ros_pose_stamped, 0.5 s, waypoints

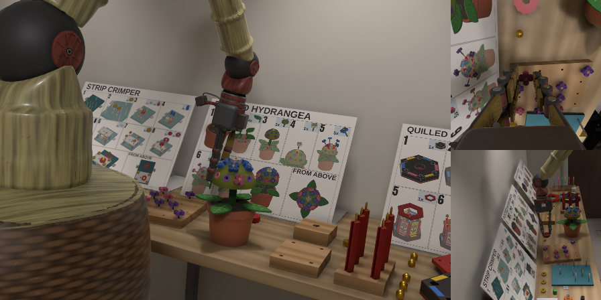R 584 234 103, -12 11 -99, -87 -50 5, 23. Base. Camera -255 -707 412, 67 72 -19, 74 -66 8
pose: {position: {x: 0.5839, y: 0.2336, z: 0.1029}, orientation: {x: -0.862, y: 0.501, z: 0.080, w: 0.019}}
gripper: {position: 0.0231}
base: {forward: 0.0000, left: 0.0000, turn_left: 0.000}

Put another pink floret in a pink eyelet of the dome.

pose: {position: {x: 0.5787, y: 0.0693, z: 0.1650}, orientation: {x: -0.790, y: 0.477, z: 0.369, w: 0.109}}
gripper: {position: 0.0210}
base: {forward: 0.0000, left: 0.0001, turn_left: 0.001}
